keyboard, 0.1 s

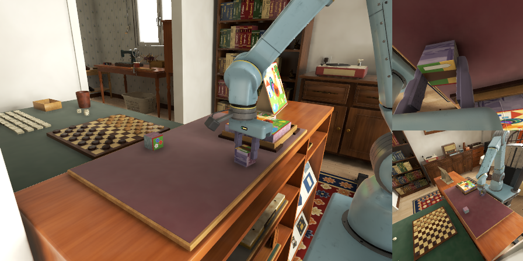R 116 265 583, 0 100 0, -67 0 74, 39. Base. Camera 309, 0 34 94, 100 0 0

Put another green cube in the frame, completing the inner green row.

> r5 x10
